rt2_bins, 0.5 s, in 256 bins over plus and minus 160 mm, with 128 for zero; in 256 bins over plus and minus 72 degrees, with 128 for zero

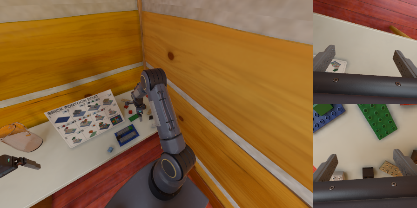R 514 -318 815, 0 1 -100, 84 -54 0, 105. L 441 299 1031, 0 0 -100, 0 100 0, 110. Base. Camera 32 -54 1524, 50 -46 -73, -68 -74 0

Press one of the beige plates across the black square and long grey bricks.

0 137 41 120 128 128 81 12 128 128 128 128 128 128 0 128 128 128
